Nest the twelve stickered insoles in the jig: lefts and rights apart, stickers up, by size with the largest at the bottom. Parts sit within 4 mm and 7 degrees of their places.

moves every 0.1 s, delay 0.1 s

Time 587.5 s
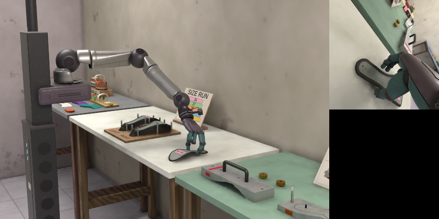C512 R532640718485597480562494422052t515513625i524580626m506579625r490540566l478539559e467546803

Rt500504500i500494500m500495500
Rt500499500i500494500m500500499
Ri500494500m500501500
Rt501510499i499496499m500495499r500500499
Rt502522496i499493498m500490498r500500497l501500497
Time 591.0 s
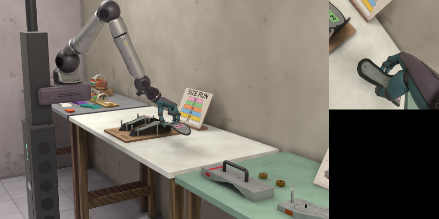C512 R505618758519596481582495556042t514516624i524572625m506575625r490542556l478541551e438489742

R484496520500476500500e474519449
R486495519500478499500e480516462
R486495519500478499500e492505487
R485496521500476499500e504493511
R482497523500474500500e512486527
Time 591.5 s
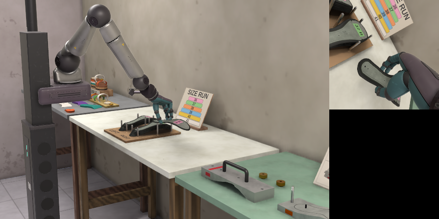C512 R500617767524596489561494579042t514516624i524572625m506575625r490542556l478541551e430494726

R480497525499473501500e514485532
R480496525499472501500
R480496525499472501500
R481496524500472500500
R481497524500472500500
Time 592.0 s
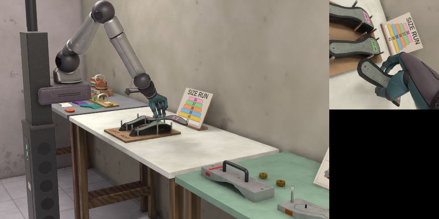C512 R493616776527596497529495595042t514516624i524572625m506575625r490542556l478541551e434489736

R482498524500472500500
R482498525500472500500
R482498525500472500500e511500516
R482498525500472500500
R482499524500472500500
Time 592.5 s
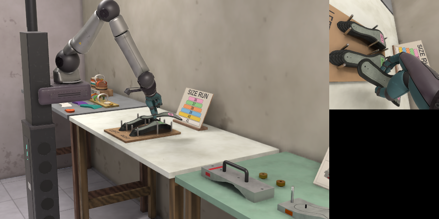C512 R487615786526596507493495600042t514516624i524572625m506575625r490542556l478541551e439488744

R482501524500473500500
R483502524500474500500
R484504523500475500500
R487506518500480500500
R490507513500486500500
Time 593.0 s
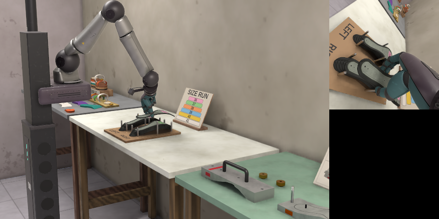C512 R480616795522596516458495591042t514516624i524572625m506575625r490542556l478541551e444489751

R494505507500492499500
hold
hold
hold
hold
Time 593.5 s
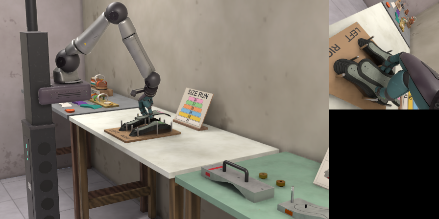C512 R478618799520596518447495585042t514516624i524572625m506575625r490542556l478541551e446491753

R498504500501501500500t501525495i499489498m500487496l500501500
R497510500501503499500t501521496i499490498m500488497
R496516500t501519496i499491498m500490497
R496521500500503499500t501517497i499492499r500501500
R498523500500502499500t501516497i499493499m499491497
